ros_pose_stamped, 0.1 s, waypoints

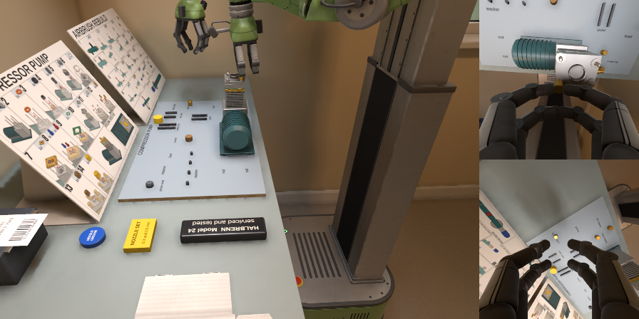R 493 -255 1010, 0 0 -100, -87 49 0, 26, tips 18 -21 147, 18 21 147, -18 21 147, -18 -21 147. L 325 -5 999, -11 0 -99, 5 -100 0, 10, tips 18 12 130, 18 -14 130, -18 -6 129, -18 6 129. Base. Camera 389 846 1278, -4 -83 -55, -100 5 0
right_pose: {position: {x: 0.4927, y: -0.2549, z: 1.0097}, orientation: {x: 0.503, y: -0.864, z: 0.000, w: 0.000}}
right_gripper: {position: 0.0263}
right_thumb: {thumb_x: 0.0185, thumb_y: -0.0211, thumb_z: 0.1469}
right_index: {index_x: 0.0184, index_y: 0.0212, index_z: 0.1469}
right_middle: {middle_x: -0.0184, middle_y: 0.0212, middle_z: 0.1465}
right_ring: {ring_x: -0.0184, ring_y: -0.0209, ring_z: 0.1465}
left_pose: {position: {x: 0.3247, y: -0.0054, z: 0.9986}, orientation: {x: 0.998, y: 0.025, z: -0.057, w: 0.001}}
left_gripper: {position: 0.0101}
left_thumb: {thumb_x: 0.0185, thumb_y: 0.0121, thumb_z: 0.1304}
left_index: {index_x: 0.0184, index_y: -0.0140, index_z: 0.1304}
left_middle: {middle_x: -0.0184, middle_y: -0.0060, middle_z: 0.1295}
left_ring: {ring_x: -0.0184, ring_y: 0.0064, ring_z: 0.1292}
base: {forward: 0.0000, left: 0.0000, turn_left: 0.000}

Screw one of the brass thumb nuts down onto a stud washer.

right_pose: {position: {x: 0.4923, y: -0.2552, z: 1.0094}, orientation: {x: 0.503, y: -0.864, z: 0.002, w: 0.001}}
right_thumb: {thumb_x: 0.0185, thumb_y: -0.0207, thumb_z: 0.1462}
right_index: {index_x: 0.0184, index_y: 0.0220, index_z: 0.1467}
right_middle: {middle_x: -0.0184, middle_y: 0.0217, middle_z: 0.1473}
right_ring: {ring_x: -0.0184, ring_y: -0.0207, ring_z: 0.1463}
left_pose: {position: {x: 0.3271, y: 0.0071, z: 0.9972}, orientation: {x: 0.943, y: -0.327, z: -0.058, w: -0.019}}
left_gripper: {position: 0.0000}
left_thumb: {thumb_x: 0.0184, thumb_y: 0.0088, thumb_z: 0.1287}
left_index: {index_x: 0.0184, index_y: -0.0082, index_z: 0.1280}
left_middle: {middle_x: -0.0184, middle_y: -0.0033, middle_z: 0.1282}
left_ring: {ring_x: -0.0184, ring_y: 0.0030, ring_z: 0.1273}
base: {forward: -0.0004, left: 0.0000, turn_left: 0.000}
